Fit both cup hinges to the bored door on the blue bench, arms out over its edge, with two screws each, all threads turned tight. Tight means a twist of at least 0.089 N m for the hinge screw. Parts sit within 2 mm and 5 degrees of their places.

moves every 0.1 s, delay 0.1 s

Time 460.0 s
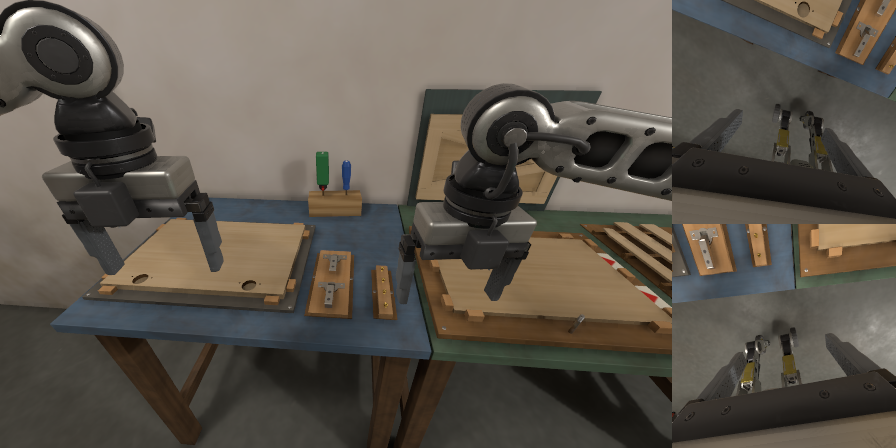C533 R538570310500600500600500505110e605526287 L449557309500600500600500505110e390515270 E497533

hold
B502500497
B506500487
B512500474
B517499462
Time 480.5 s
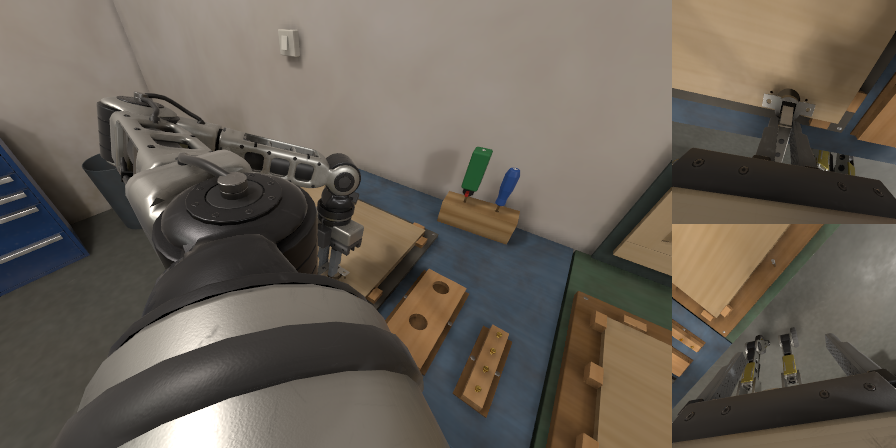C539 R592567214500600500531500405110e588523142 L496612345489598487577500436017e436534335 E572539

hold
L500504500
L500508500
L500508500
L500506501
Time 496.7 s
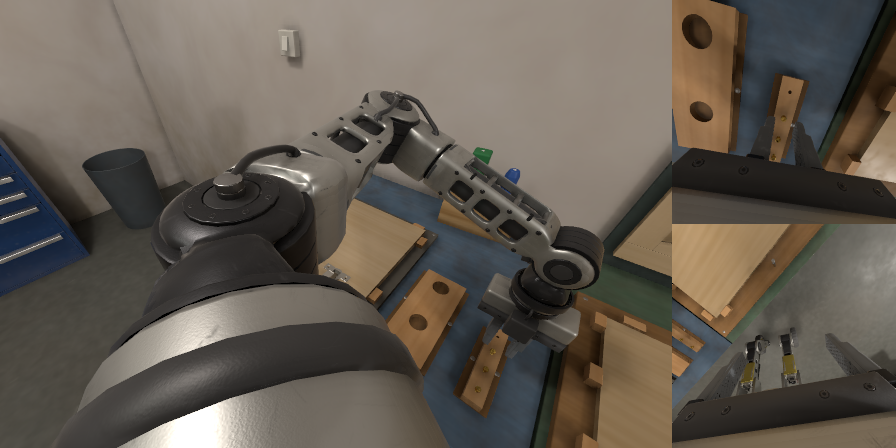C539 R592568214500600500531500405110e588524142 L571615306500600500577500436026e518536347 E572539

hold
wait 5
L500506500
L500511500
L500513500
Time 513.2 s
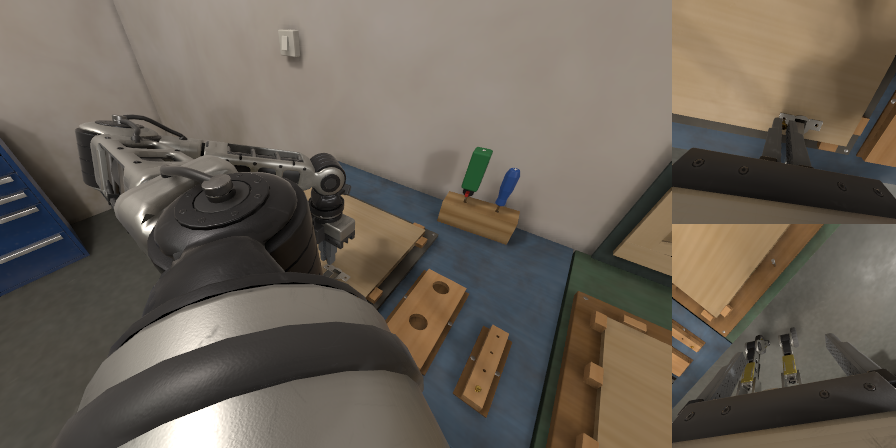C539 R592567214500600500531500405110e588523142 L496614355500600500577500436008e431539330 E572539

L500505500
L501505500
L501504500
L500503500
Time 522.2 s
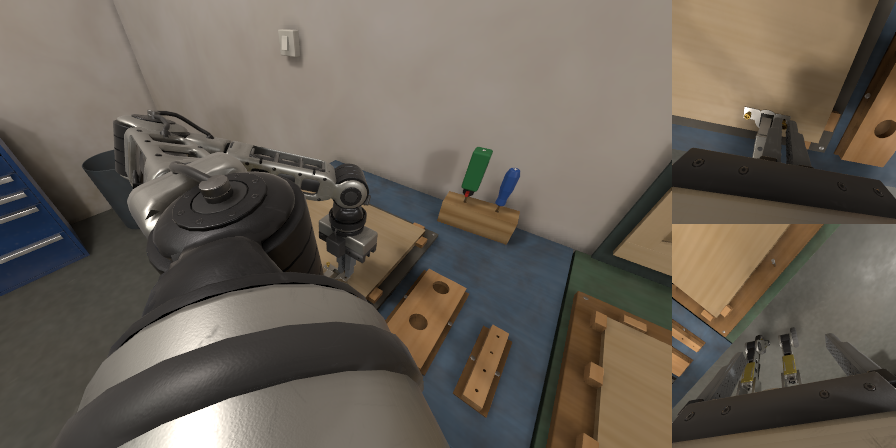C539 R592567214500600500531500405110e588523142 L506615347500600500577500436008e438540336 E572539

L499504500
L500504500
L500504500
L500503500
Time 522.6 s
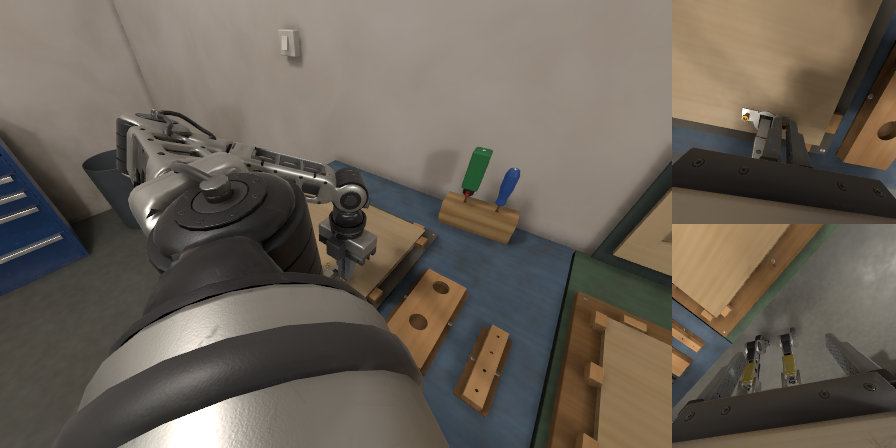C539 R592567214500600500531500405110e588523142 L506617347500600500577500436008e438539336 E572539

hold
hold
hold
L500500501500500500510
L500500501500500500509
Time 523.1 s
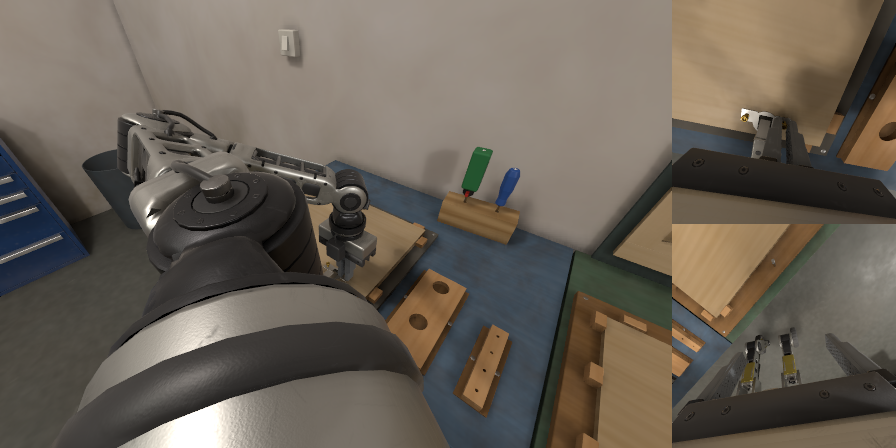C539 R592567214500600500531500405110e588523143 L506618347500600500577500436009e438539337 E572539

hold
hold
L500496500
L500489500
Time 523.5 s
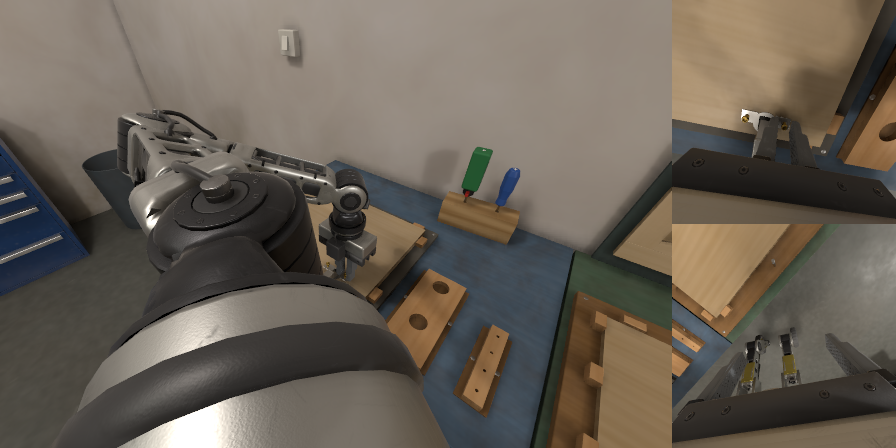C539 R592567214500600500531500405110e588523142 L506617347500600500577500436017e439539337 E572539

L500479499e495502495
L501469499e494504494
L507463504501500499504e498503498
L518463512503500498500e510501508
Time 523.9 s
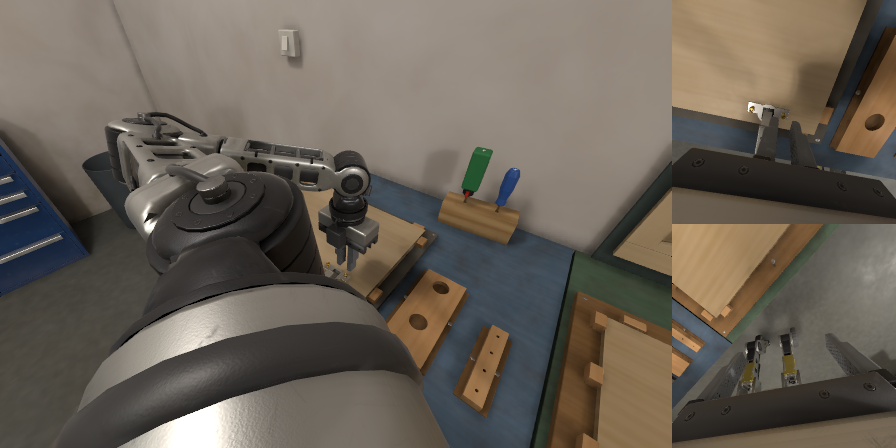C539 R592567214500600500531500405110e588523142 L507607347500600500577500436018e437540335 E572539

L530468520505499496506e520499516
L539476525506498495500e527497521
L542481527507498495506
L544483528508498495500
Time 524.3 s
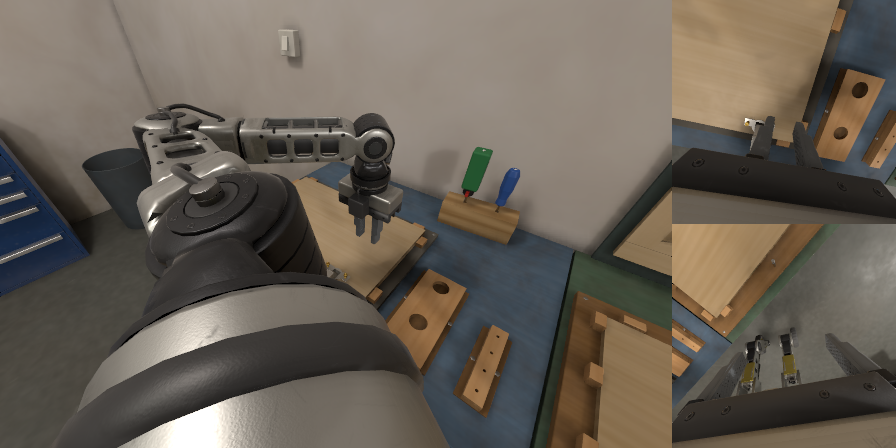C539 R592567214500600500531500405110e588523142 L522594357507599509578500438033e447539343 E572539

L544483528508498494505
L543483528507499494500
L543483528507499494506
L543483528508498494500
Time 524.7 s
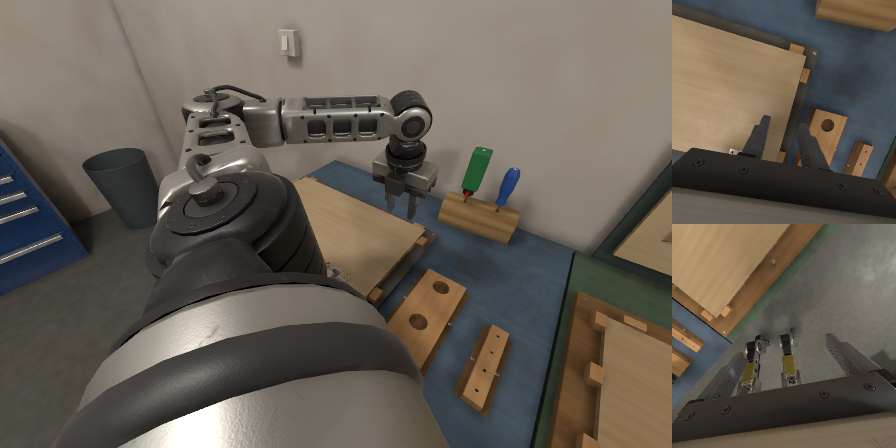C539 R592567214500600500531500405110e588523142 L538587368513597518580501439044e457536348 E572539

L543482528508498494506
L543482528508499494500
L543482528508499494505
L543482528508498494500e535488503
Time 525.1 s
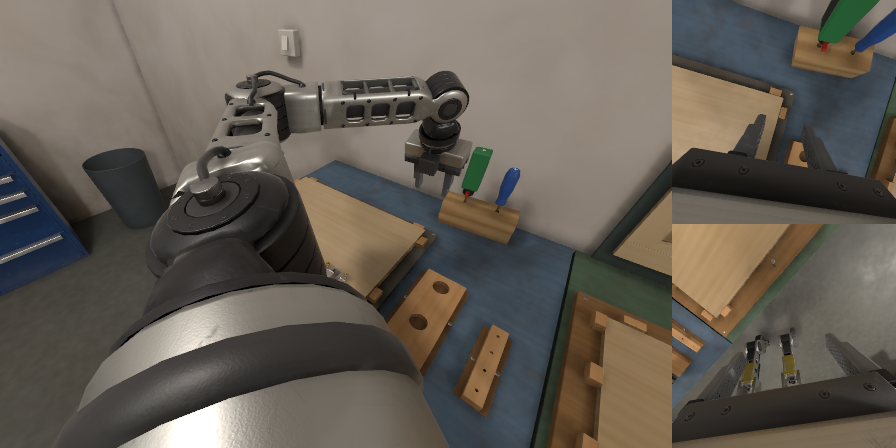C539 R592567214500600500531500405110e588523142 L557580380521593530581501441055e472532353 E572539

L543482528508498494506
L543481528508498494500
L541483527508499495505
L539483526508499495500
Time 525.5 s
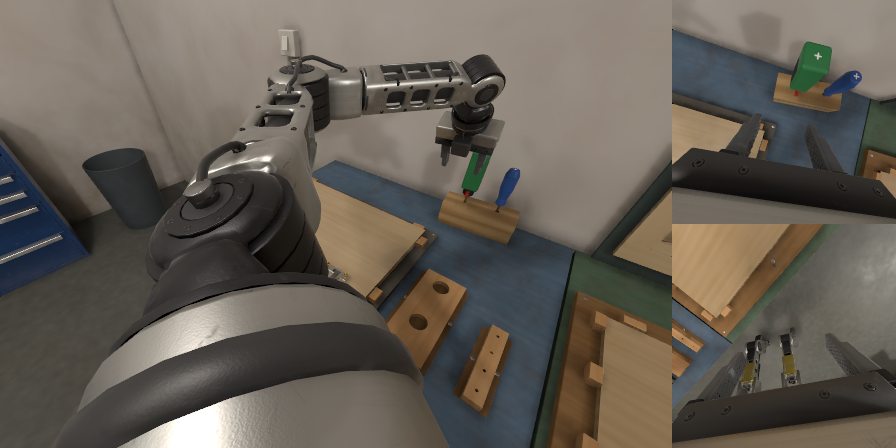C539 R592567214500600500531500405110e588523142 L575572392527587540583500444066e488528354 E572539

L532486522506499495500
L523490516504499496500
L513494510503499498500
hold
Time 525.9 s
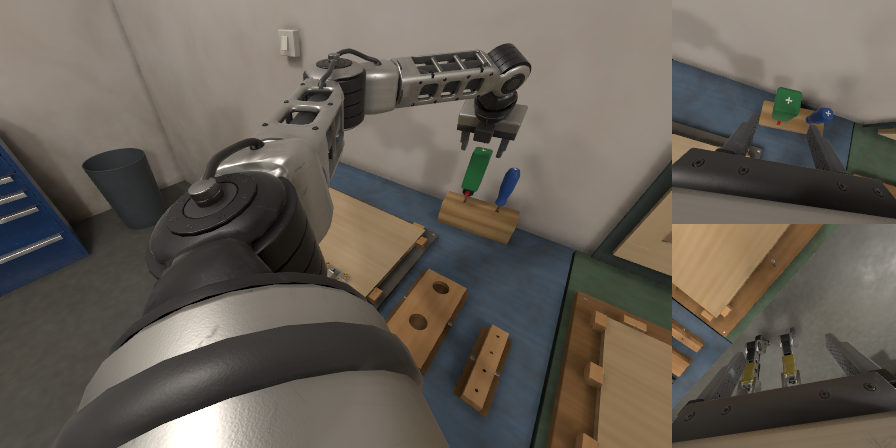C539 R592567214500600500531500405110e588523142 L587567400531583547584500445066e500526353 E572539

L501500501501500500503
hold
hold
hold
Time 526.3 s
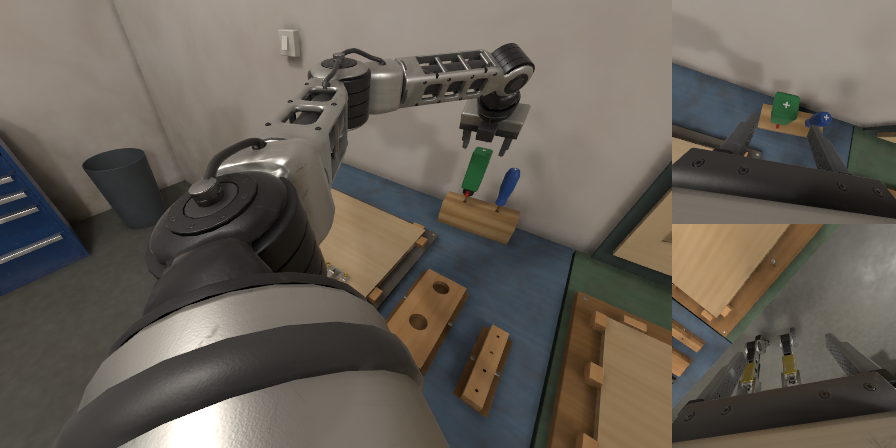C539 R592567214500600500531500405110e588523142 L588566400531582548584500445069e502526352 E572539

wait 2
L502505503
L505512507
L508519511
L509522513e513503496
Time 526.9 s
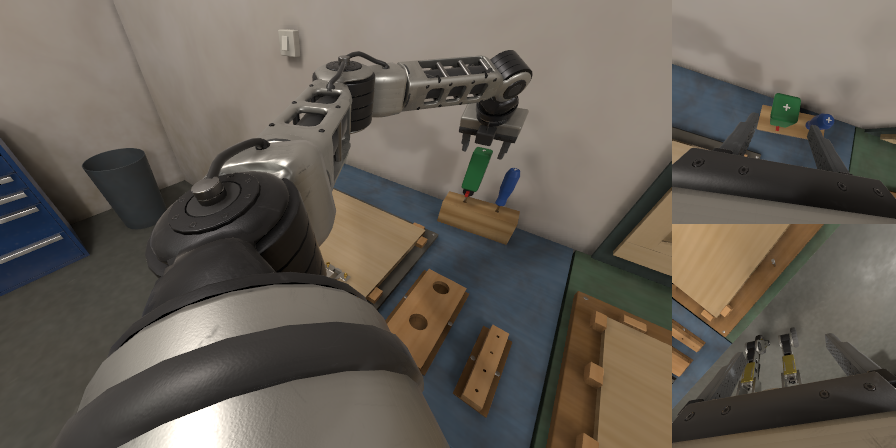C539 R592567214500600500531500405110e588523142 L589570403531582548584500445069e503526352 E572539

L508524512500500499500
L508523512
L507524511
L507523510
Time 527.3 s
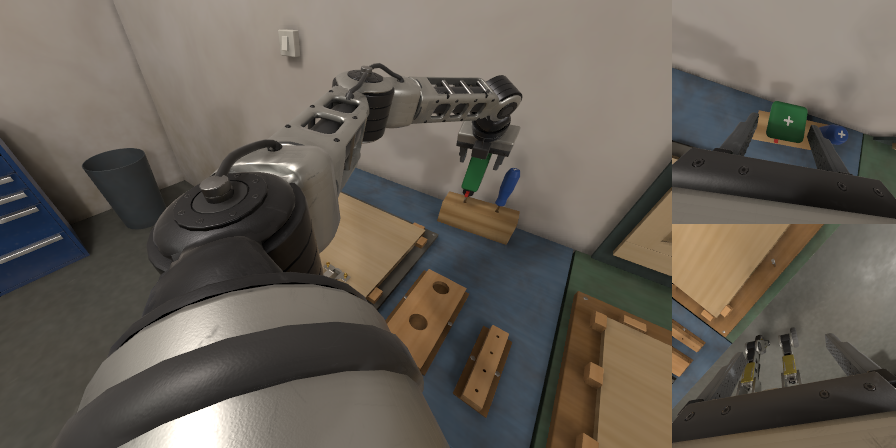C539 R592567214500600500531500405110e588523142 L593580408532582548584500445069e509529351 E572539

L505519509
L504514506
L503508503500500500500
hold
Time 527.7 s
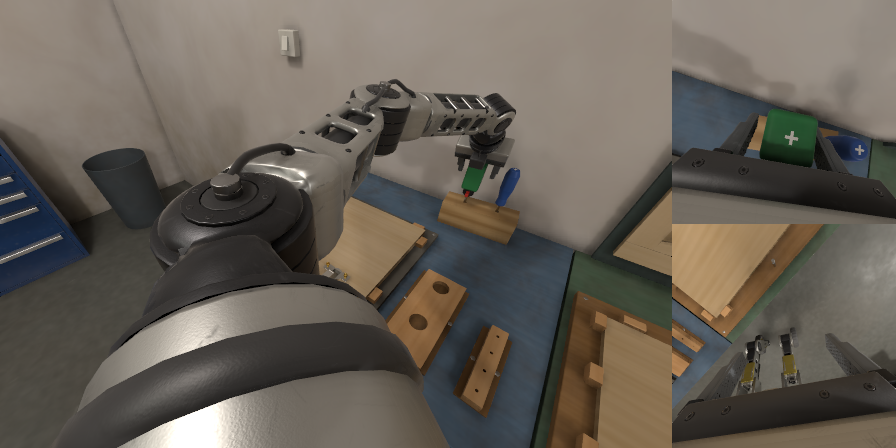C539 R592567214500600500531500405110e588523142 L595588411532582548584500445069e516534348 E572539

hold
L500500500500500500460
L499500500500500500460
L500500500500500500460
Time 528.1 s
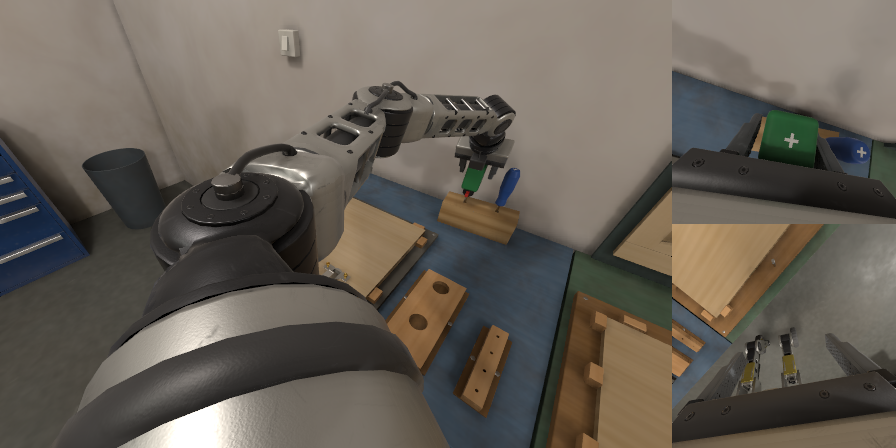C539 R592567214500600500531500405110e588523142 L595588411532582548584500445045e516534348 E572539

L500500500500500500490
L500500500500500500490
L500500500500500500490
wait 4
L500490500500496500500
L499480500500492500500
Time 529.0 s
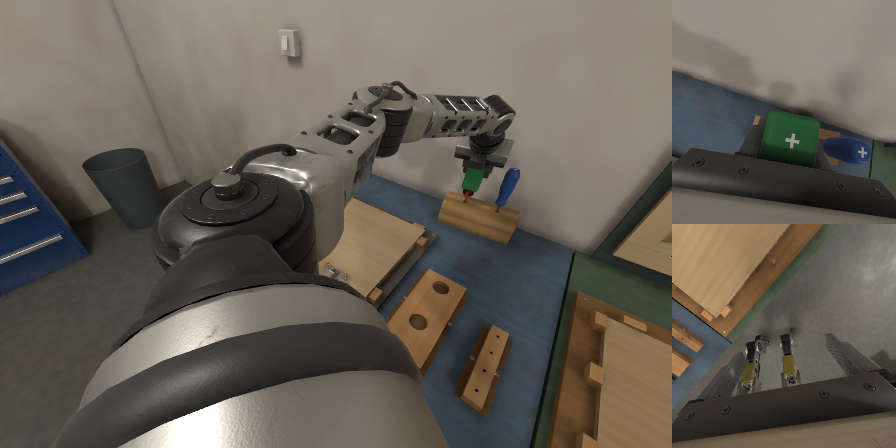C539 R592567214500600500531500405110e588523142 L595588411531582548584500445042e516534348 E572539

L499469500500488500500
L498463500500486500500
L497460500500485500500
L494463500500485500500
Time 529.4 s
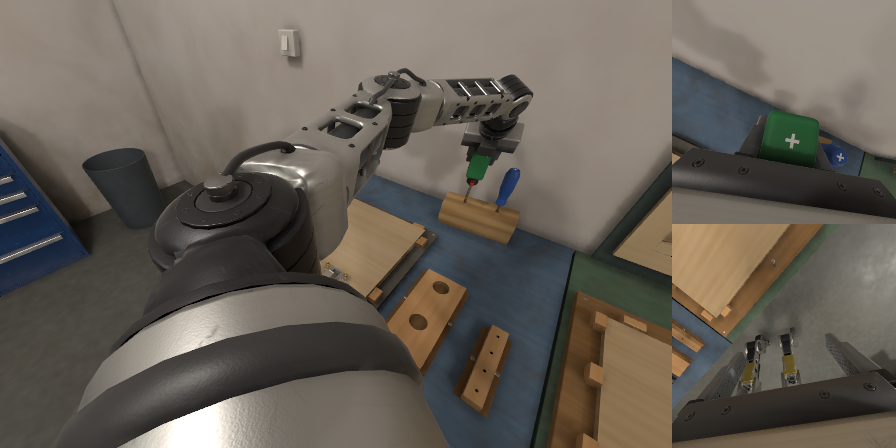C539 R592567214500600500531500405110e588523142 L594577411523582552591500459042e519529347 E572539

L477475500500488500500e486486506
L458488499500490500500e458489517
L445497499500492500500e443496520
L443500498500493500500e443502516
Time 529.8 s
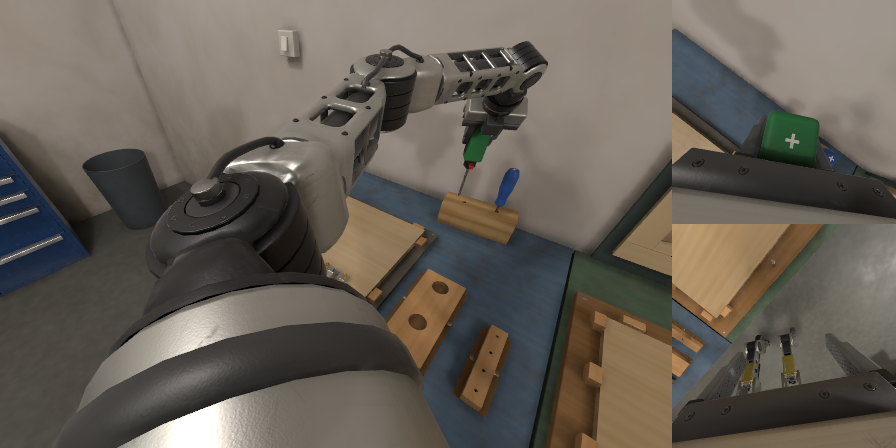C539 R592568214500600500531500405110e588523142 L585566411513582556597500477042e513524349 E572539

L443501497500492500500e445505511
L443501497499491500500
L442501497499491500500
L442501497500490500500
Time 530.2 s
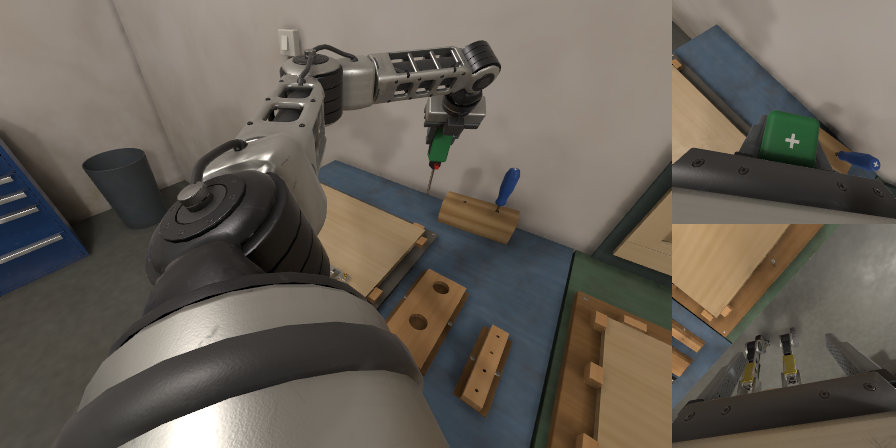C539 R592567214500600500531500405110e588523142 L561566410507582557599500489042e490525354 E572539

L443500497500488500500
L443500497500487501500
L442501497500487501500
L442501497500486500500
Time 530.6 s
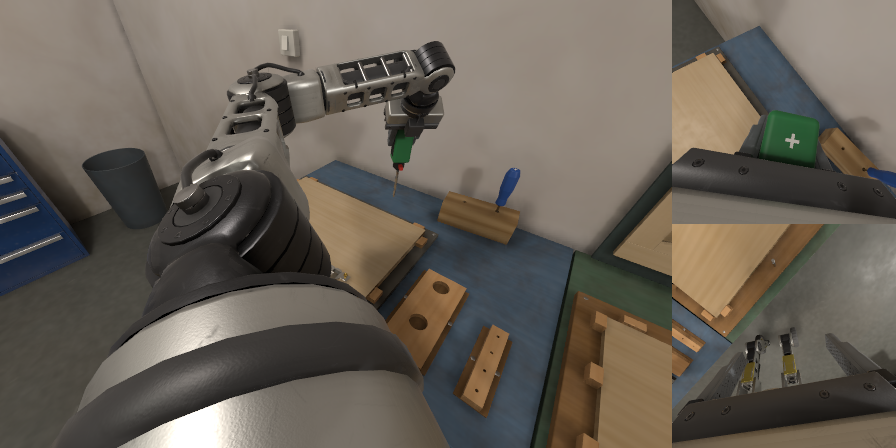C539 R592567214500600500531500405110e588523142 L537566409497582558600500506042e471531353 E572539

L442501496499486500500
L442501496499486501500e469517487
L443501496500487501500e469519485
L443501497500487500500e472519484
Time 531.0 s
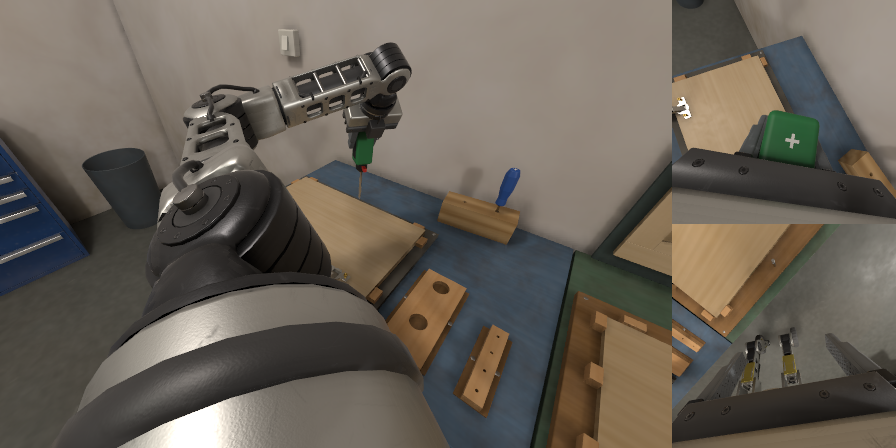C539 R592567214500600500531500405110e588523142 L512567408485582555597500526042e456538348 E572539

L443500497500486500500e473515483
L443500496500486500500e475514482
L443500496500486501500
L444500496500486500500
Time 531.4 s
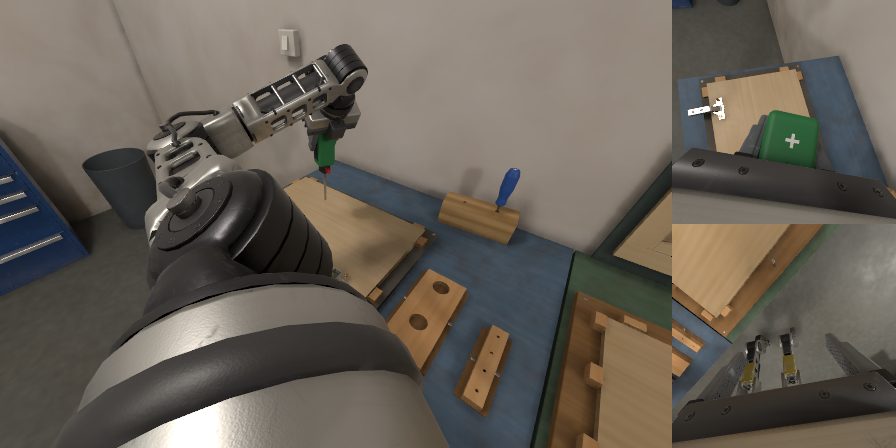C539 R592567214500600500531500405110e588523142 L488567406475582551590500544042e445545340 E572539

L444501496500486500500e476501480
L444501496500486501500e475493479
L444499496500486501500e477492479
L445499496500487500500e481497480
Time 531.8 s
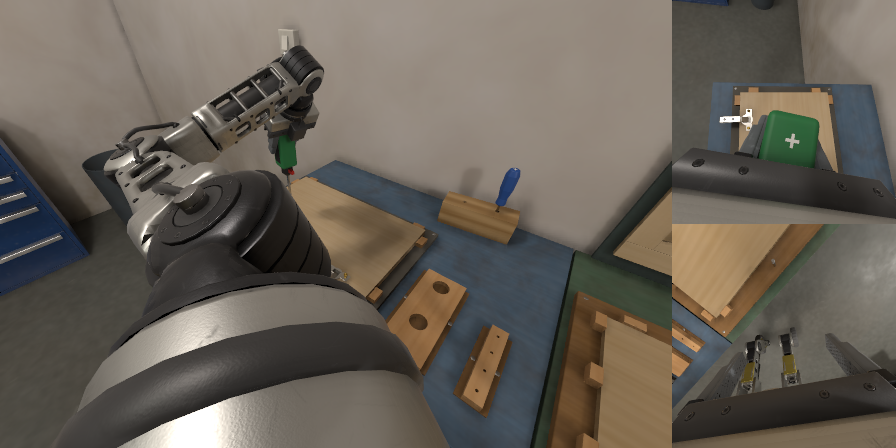C539 R592567214500600500531500405110e588523142 L464568404465582545579500562042e435546332 E572539

L447501496500487500500
L453504496500489500500
L471510498500493500500
L489514499
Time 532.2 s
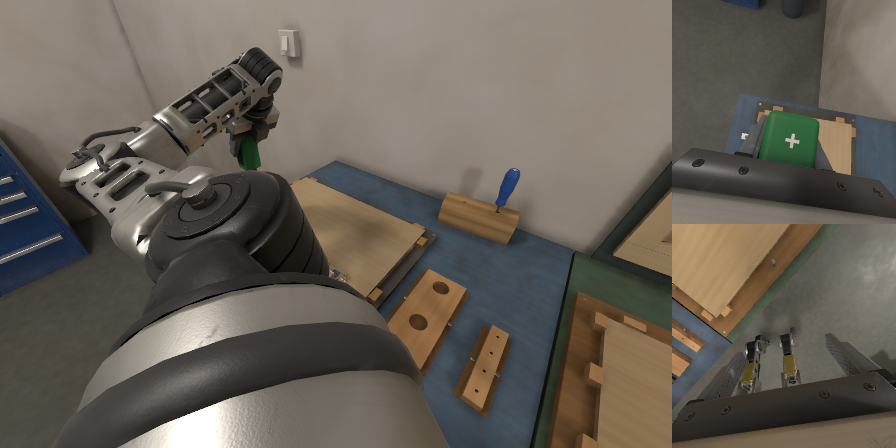C539 R592568214500600500531500405110e588523142 L442569403457582538566500575042e428546324 E572539

L500510500
hold
L501500499
hold
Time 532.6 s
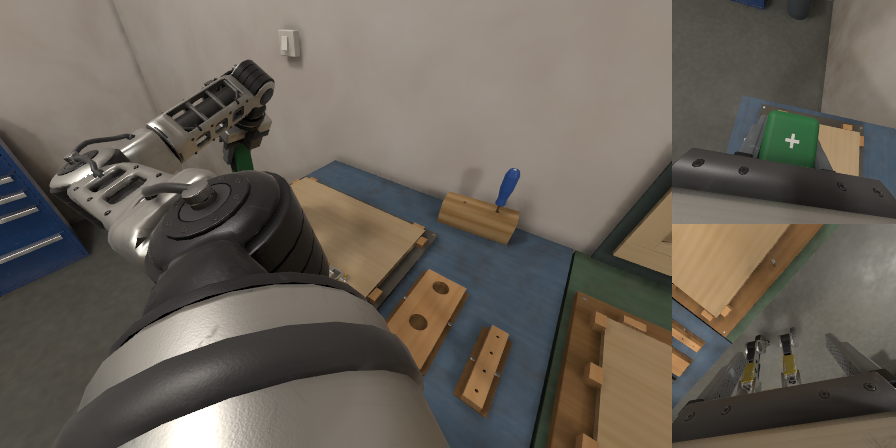C539 R592568214500600500531500405110e588523142 L439573403456582537564500577042e427547323 E572539

hold
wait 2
L501501499
L501504498500499500500
L500508498
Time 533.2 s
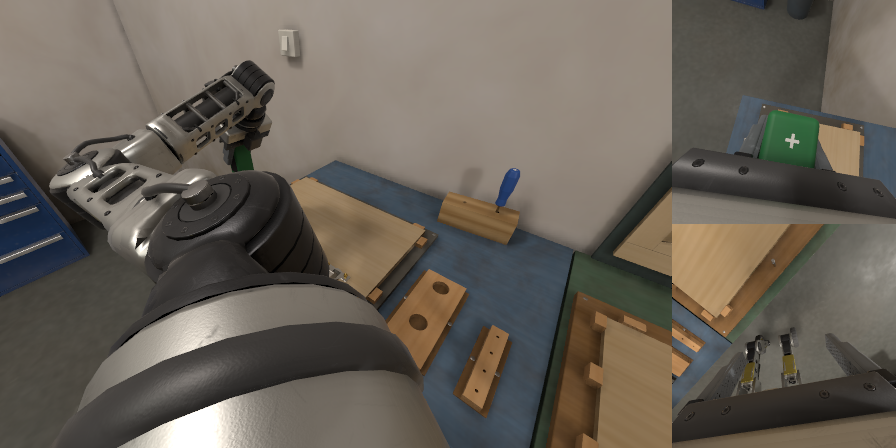C539 R592568214500600500531500405110e588523142 L439574402456582537564500577042e427547322 E572539

L500509499
L500508500
L500506500
L500505500
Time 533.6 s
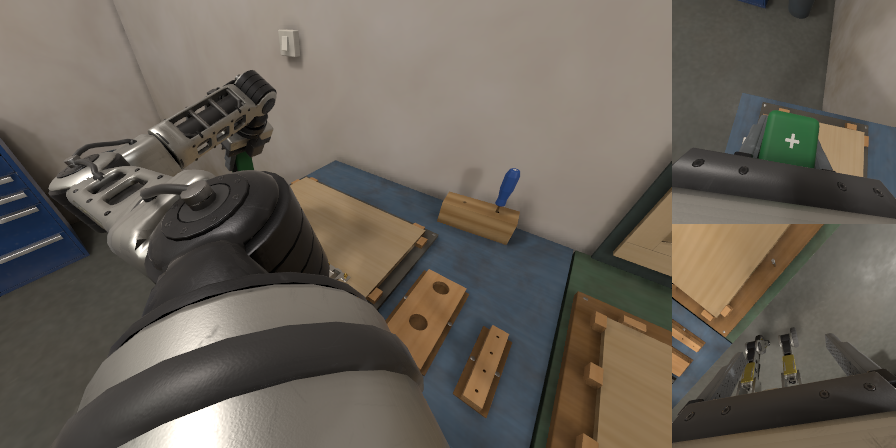C539 R592568214500600500531500405110e588523142 L439578402456582536564500577042e427548322 E572539

L500504500
hold
hold
hold
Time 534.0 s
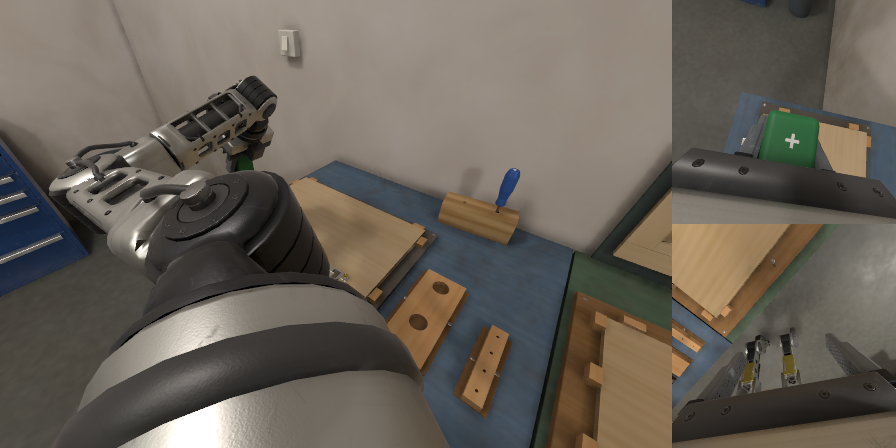C539 R592568214500600500531500405110e588523142 L439580402456582536564500577042e426548322 E572539

L500501499
L500503499
L500505500
L500507500
hold
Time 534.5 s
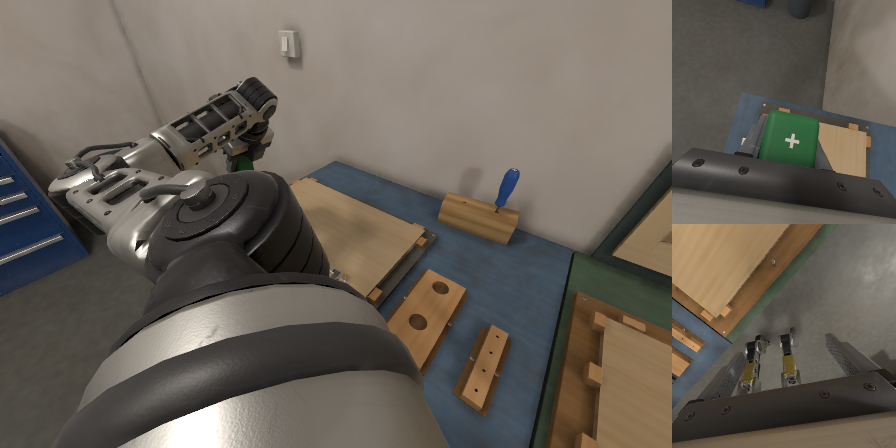C539 R592568214500600500531500405110e588523143 L439580402456582537564500577042e426548322 E572539

L500508500
L499509501
hold
hold
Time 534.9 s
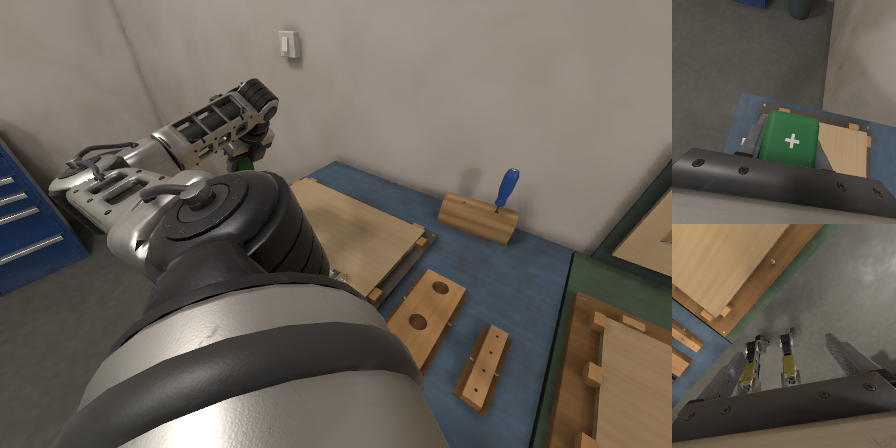C538 R592568214500600500531500405110e588523143 L439580402455581537564500577042e426548322 E572539

hold
hold
L499508500
L500508500
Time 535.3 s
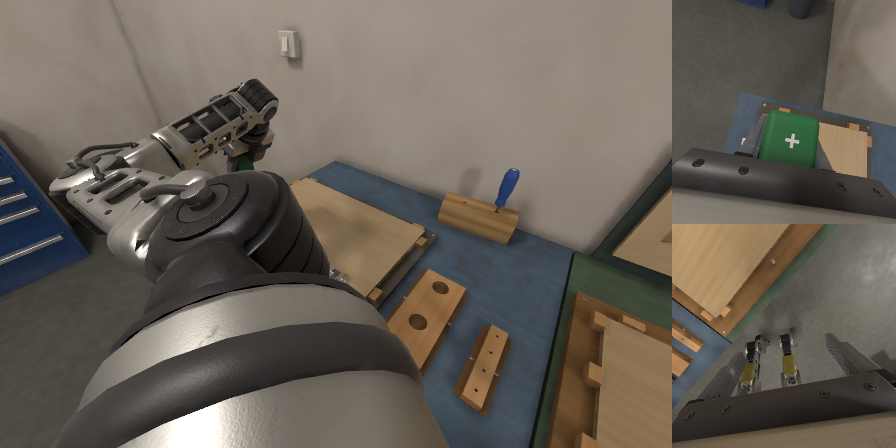C539 R592568214500600500531500405110e588523143 L439580402455582537564500577042e426548322 E572539

hold
L499508501
L499508501
hold
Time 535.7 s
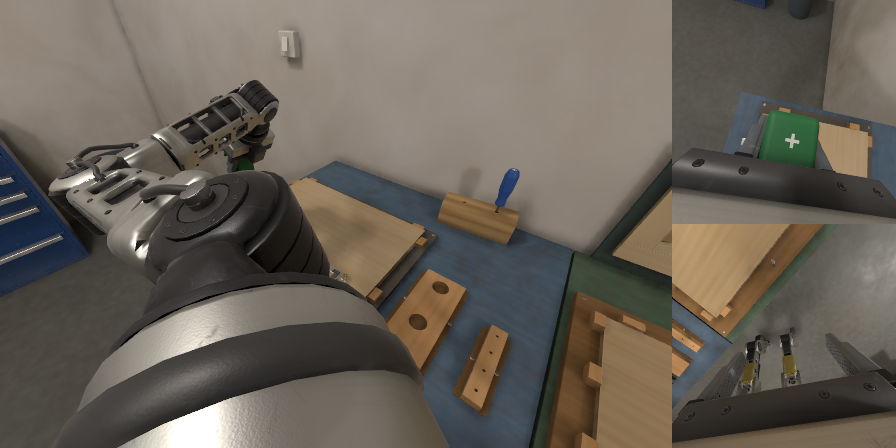C539 R592568214500600500531500405110e588523143 L439581402455582537564500577042e426548322 E572539

L500508500
L499508500
L499509500
hold
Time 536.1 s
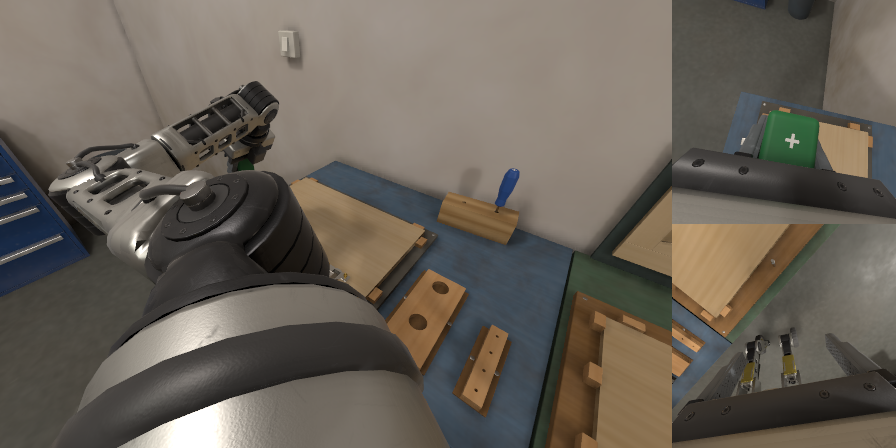C538 R592568214500600500531500405110e588523143 L439581402455581537564500577042e426549322 E572539

hold
L499508501
L499508501
L500509501
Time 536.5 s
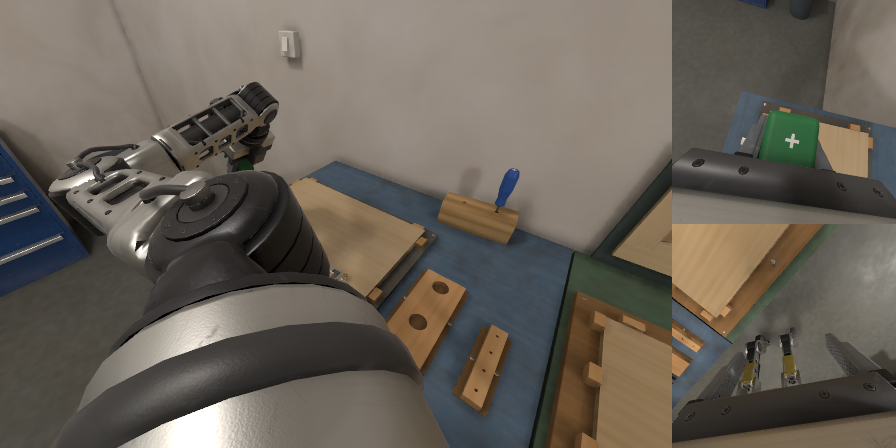C538 R592568214500600500531500405110e588523143 L439582402455582536562499578042e426549322 E572539

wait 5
L500510501
hold
hold
hold
L499507501499499498500
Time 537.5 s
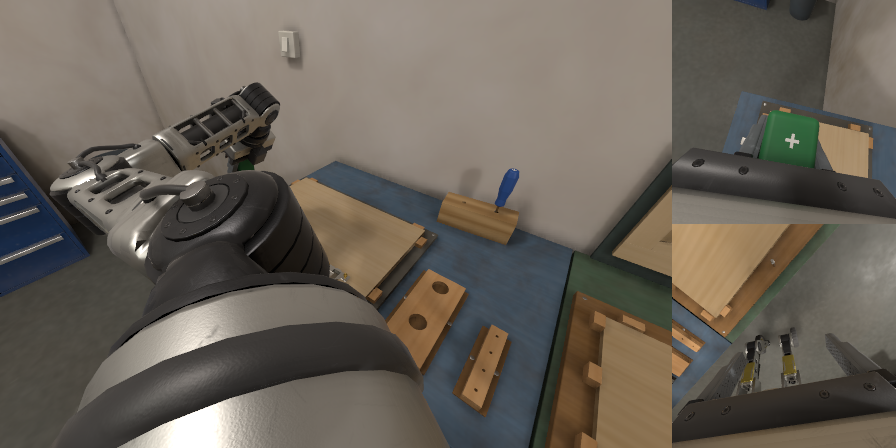C538 R592568214500600500531500405110e588523143 L439582402455581537563500578042e426549322 E572539

L499504500499496498500
L499500500
L500496500499498499500
L500490500
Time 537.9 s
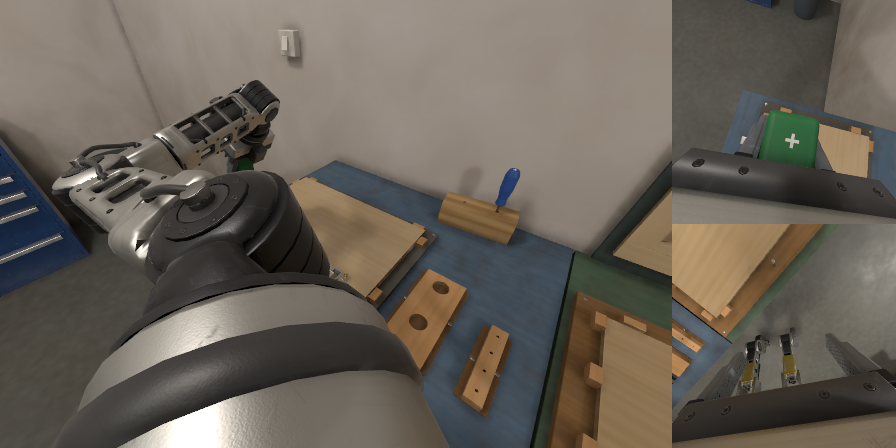C539 R592567214500600500531500405110e588523142 L439581402454582534560500580042e427548322 E572539

L502484499
L508484493500501500500
L516486487500503500500e497493498
L522492482500504500500e494488495
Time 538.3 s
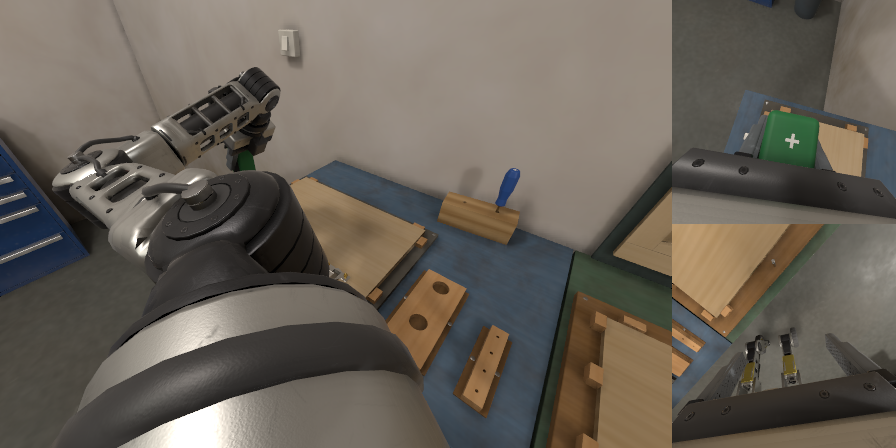C539 R592567214500600500531500405110e588523142 L441576400455582534560500580042e427547323 E572539

L524500480500503500500e494483496
L516507486500502500500e496489497
L507511494
L501511499
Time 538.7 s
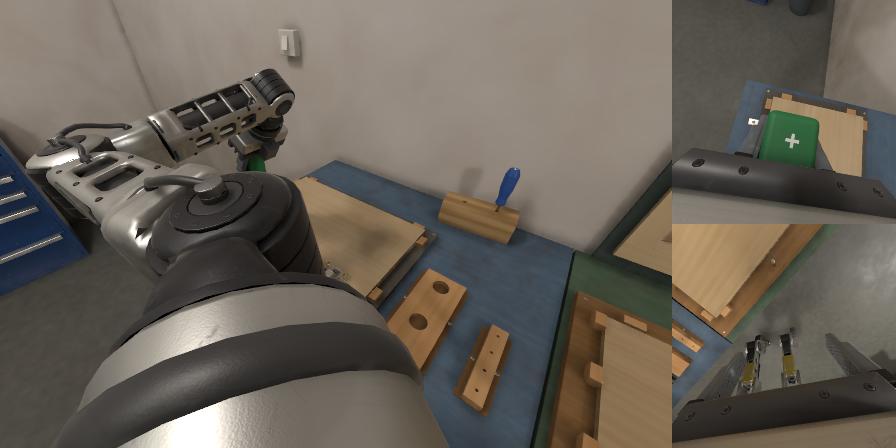C539 R592567214500600500531500405110e588523142 L449576394456582536564500577042e425541321 E572539

L500508500
L500505500
L500504500
L500504500
